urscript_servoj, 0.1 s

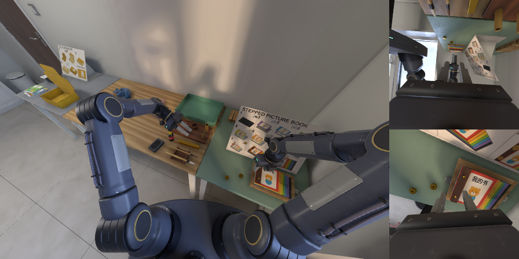R joints 17 21 -3 122 -33 34 3, 353 -319 862, 0 0 -100, 8 -100 0, 42. L joints 5 49 1 78 33 81 53, 493 73 965, -32 -80 -50, 93 -38 0, 24. Torso joints 509. Base. Head 4 50. Camera 50 5 1518, 64 5 -77, 7 -100 0
servoj([0.2946, 0.3659, -0.0485, 2.1353, -0.5725, 0.5955, 0.0528]) # right
rq_move(158) # right
servoj([0.0931, 0.8583, 0.0176, 1.3555, 0.5840, 1.4150, 0.9326]) # left
rq_move(200) # left
set_torso([0.509])
set_base([0.000, 0.000, 0.0000])
set_head([0.0713, 0.8721])

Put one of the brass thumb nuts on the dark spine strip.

servoj([0.2472, 0.3534, 0.0471, 2.1978, -0.6449, 0.6175, -0.1735]) # right
servoj([0.0929, 0.8591, 0.0174, 1.3543, 0.5840, 1.4150, 0.9333]) # left
set_base([0.000, 0.000, -0.0005])
